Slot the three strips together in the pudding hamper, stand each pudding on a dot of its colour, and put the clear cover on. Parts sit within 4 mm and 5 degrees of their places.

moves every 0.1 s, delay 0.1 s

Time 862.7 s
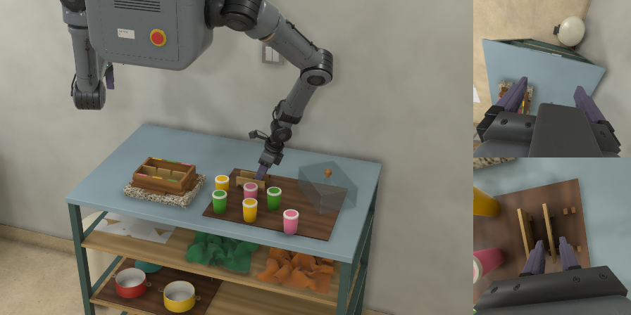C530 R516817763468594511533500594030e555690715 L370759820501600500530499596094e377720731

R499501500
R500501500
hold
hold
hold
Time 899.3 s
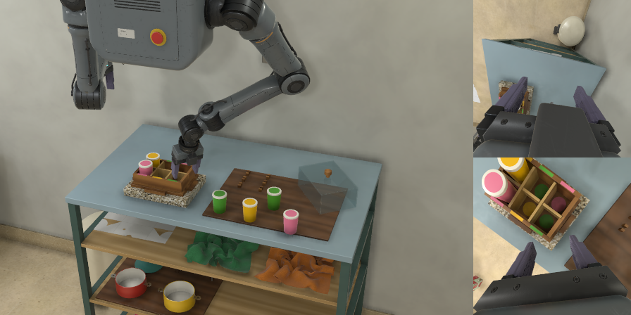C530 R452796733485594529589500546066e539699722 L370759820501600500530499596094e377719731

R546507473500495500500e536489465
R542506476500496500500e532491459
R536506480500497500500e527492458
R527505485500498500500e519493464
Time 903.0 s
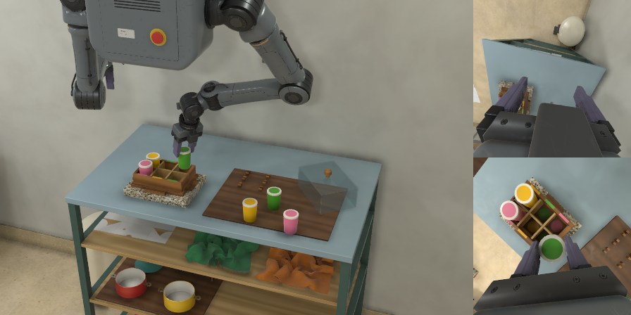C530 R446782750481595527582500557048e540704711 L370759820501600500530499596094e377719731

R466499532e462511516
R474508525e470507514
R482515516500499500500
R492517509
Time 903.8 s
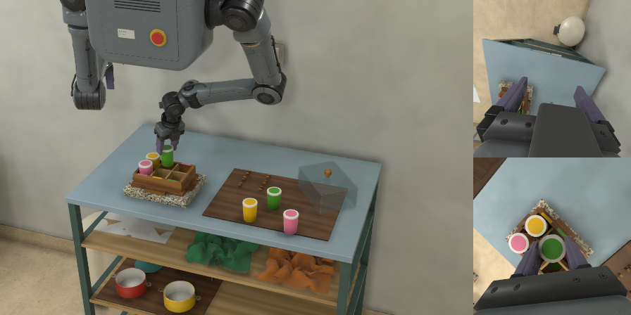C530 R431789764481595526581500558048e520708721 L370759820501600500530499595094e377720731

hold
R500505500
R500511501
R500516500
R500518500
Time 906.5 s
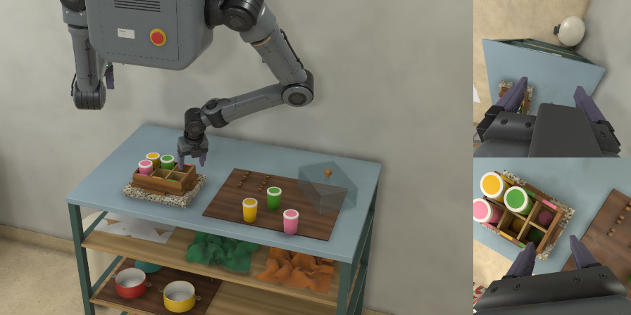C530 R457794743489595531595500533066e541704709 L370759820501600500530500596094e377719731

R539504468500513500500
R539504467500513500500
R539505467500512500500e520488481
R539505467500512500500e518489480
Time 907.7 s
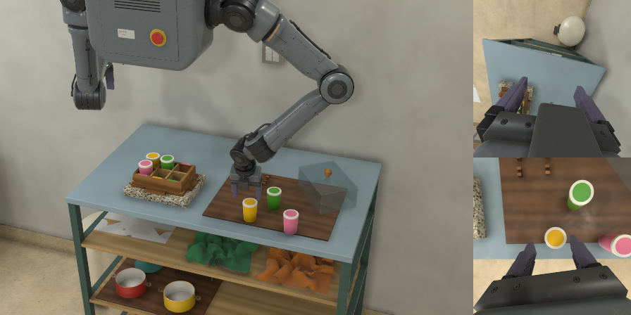C530 R504800703506595531598500480066e564688679 L370760820501600500530500596094e377720731

R502500499
hold
hold
R500510504
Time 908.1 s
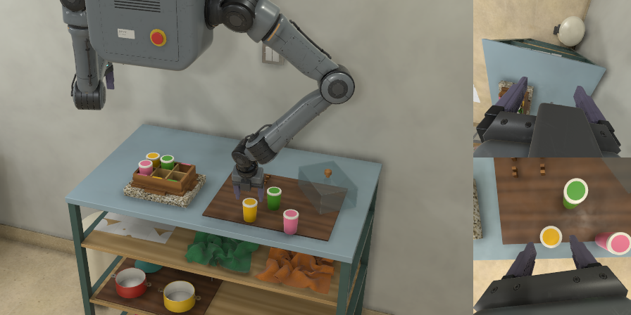C530 R505800702507595531598500479066e565688678 L370759820501600500530499596094e377720731

R500519507
R500519507
R501516505
R501511503
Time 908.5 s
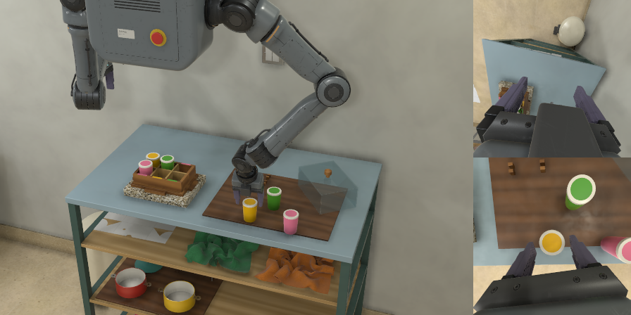C530 R505807705507595531598500479066e562691680 L370759820501600500530499596094e377720731

R500506502500500501480
R500503501
R500502500500500500500
R500501500
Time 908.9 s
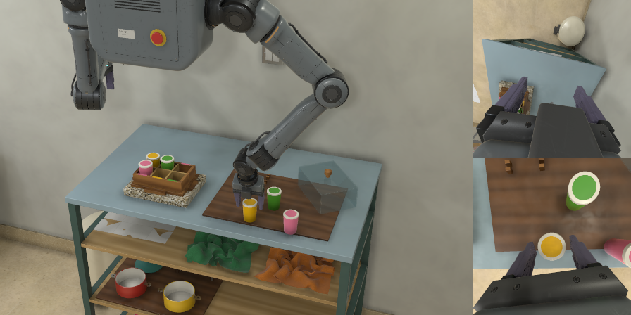C530 R506810706506595531598500479066e561692680 L370759820501600500530499596094e377720731

R500501500
hold
hold
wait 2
R500491501
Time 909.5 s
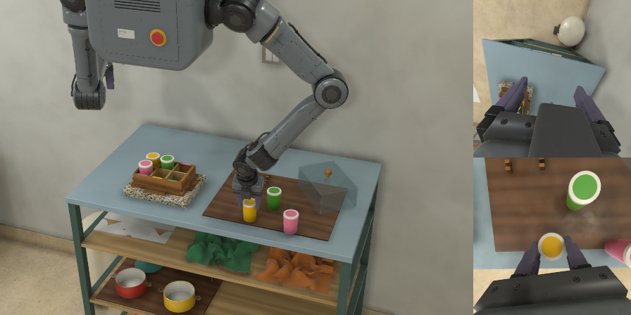C530 R506810706506595531598500479048e561692681 L370759820501600500530499596094e377720731

R497482502500498500500
R486478508500495500500
R475477514500493500500
R465478520500492500500
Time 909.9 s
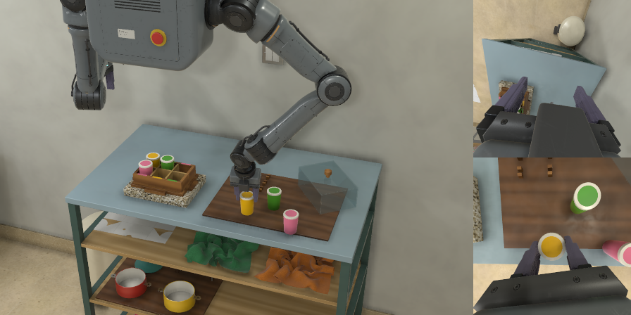C530 R502802708505595532599500484048e563690681 L370759820501600500530499595094e377720731

R460480522500491500500
R457482525500490500500e487513523
R457484525500490500500
R457485525500490500500
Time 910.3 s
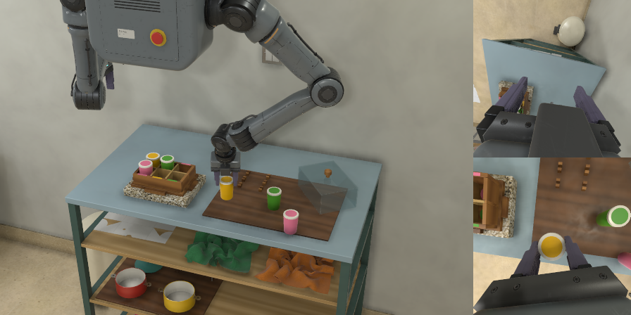C530 R484794718501595532600500498048e559694688 L370759820501600500530499596094e377720731

R457486524500490500500
R457487525500490501500
R457488525500490501500
R457490524500490500500
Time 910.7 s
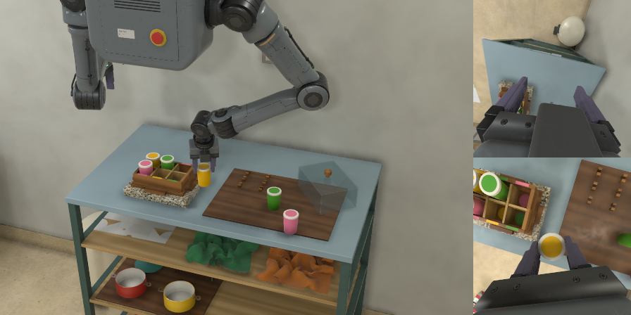C530 R464788729495595531599500514048e550701696 L370759820501600500530499596094e377720731

R456491524500490500500
R456492525500490501500
R456493525500490501500e463518501
R457496524500490500500e461516504
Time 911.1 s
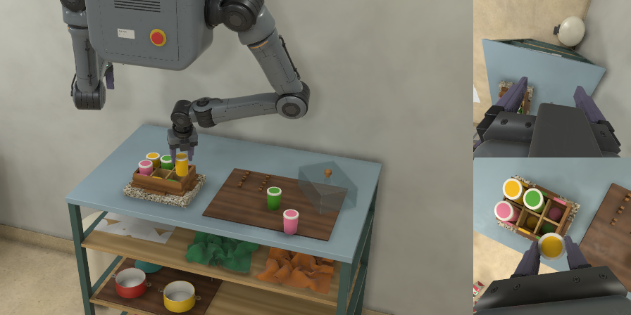C530 R445784740490595530596501529048e537709699 L370759820501600500530499596094e377720731

R460499522500491500500e462513507
R469504517501493500500e470509508
R479509512501494500500e479504508
R489513506e488501507
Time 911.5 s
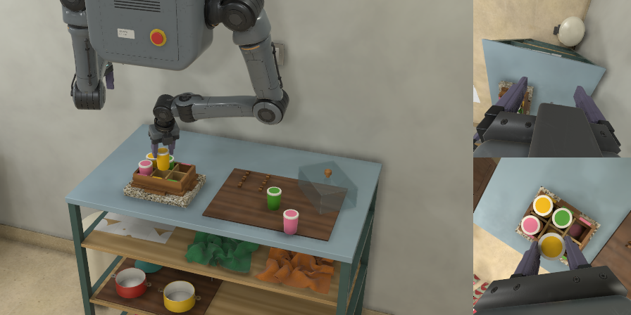C530 R429785749487595529591500541048e521715701 L370759820501600500530499596094e377720731

R497513502500499501500e496500505
R501509499
hold
hold
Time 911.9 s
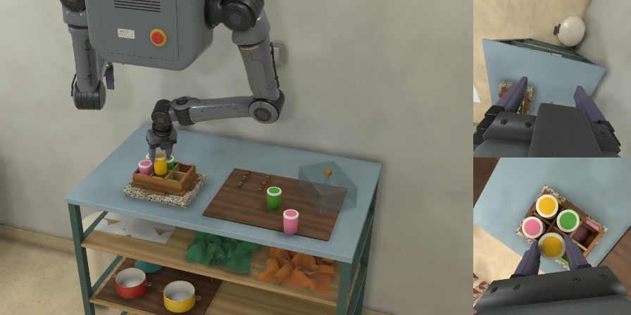C530 R427789750486595529590501543048e518715703 L370759820501600500530500595094e377720731

hold
R500505501
R500511501
R500515500
R500518500
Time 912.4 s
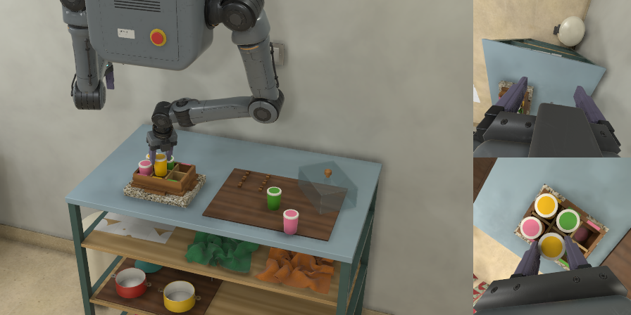C530 R427792750486595529590501543048e517715704 L370759820501600500530499596094e377720731

R500517500
R500513500
R500509500
R500506500500500500508
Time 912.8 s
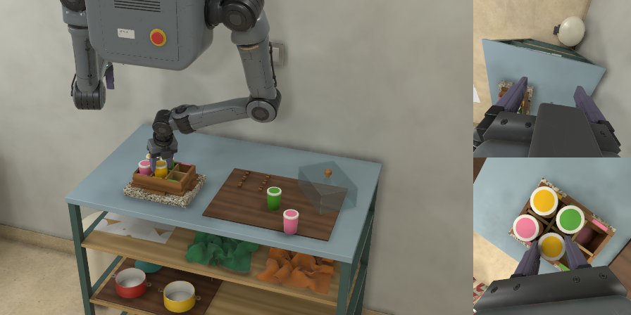C530 R427799750486595529590501543048e515716705 L370759820501600500530499596094e377720731

R500503500
hold
hold
hold
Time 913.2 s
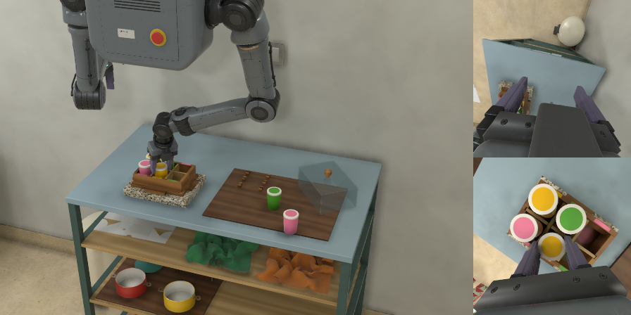C530 R427801750486595529590501543048e515716706 L370759820501600500530499595094e377720731

hold
hold
hold
R500491498
R502483496
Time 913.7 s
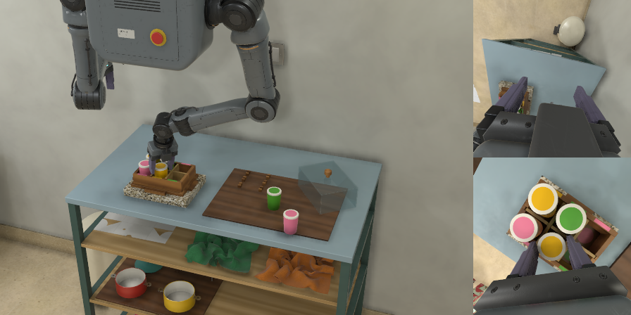C530 R427800750486595529590501543056e515716706 L370759820501600500530499596094e377720731

R509484494500502500500
R518489490500505500510
R529494483500507500500e527495486
R539497477500509500500
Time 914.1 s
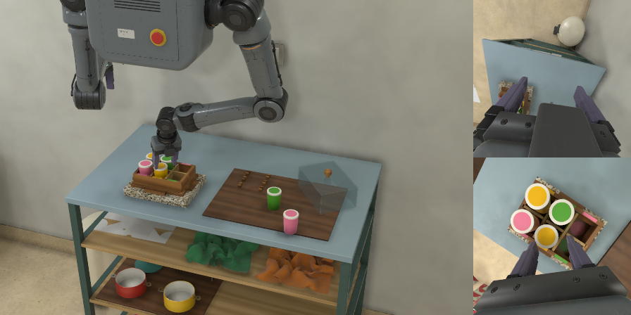C530 R433794746487595530592501538056e521715704 L370759820501600500530499596094e377720731

R545499473500511499500
R547500474500512499500
R547501474500511500500
R547502473500511500500e533483486
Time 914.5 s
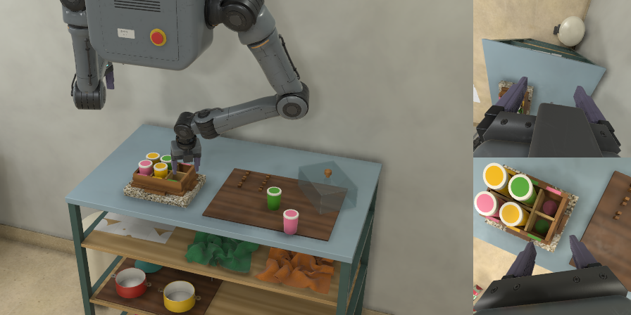C530 R453794735493595531597500522066e537709698 L370759820501600500530499596094e377719731

R547502473500511500500
R546503472500511500500
R547503474500511500500
R547503474500511500500
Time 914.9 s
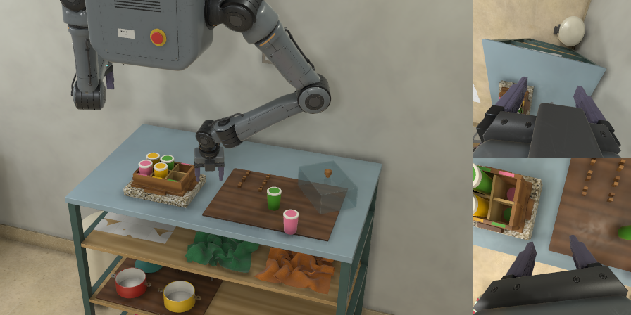C530 R474795723498595532600501505066e551701692 L370759820501600500530499596094e377720731

R547504473500511499500
R547504473500511499500
R547504473500512500500
R547504473500512500500
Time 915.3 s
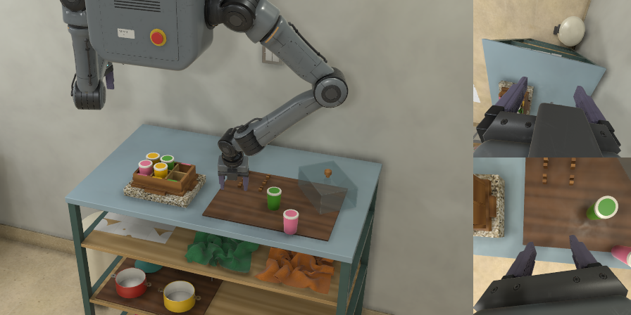C530 R495796711504595532599500488066e561692682 L370759820501600500530499596094e377720731

R547504473500511500500
R546504473500511500500
R547504473500511500500
R546505474499511500500
